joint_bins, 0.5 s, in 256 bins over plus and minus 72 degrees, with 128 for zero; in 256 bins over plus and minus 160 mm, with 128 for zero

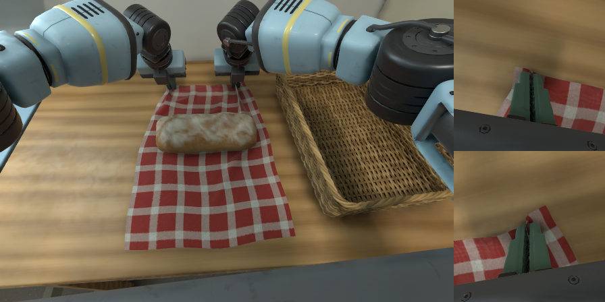R joints 120 7 -104 50 -99 66 -128, 723 -91 16, 35 -4 -94, -8 -100 1, 4. L joints 121 7 -107 47 88 -60 39, 736 94 16, 36 -3 -93, -7 -100 1, 2. Torso joints 351. Base. Camera 203 -8 440, 56 -6 -83, -11 -99 0

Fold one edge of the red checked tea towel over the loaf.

128 127 128 128 128 128 129 14 128 128 128 128 128 128 128 12 128 128 128 128
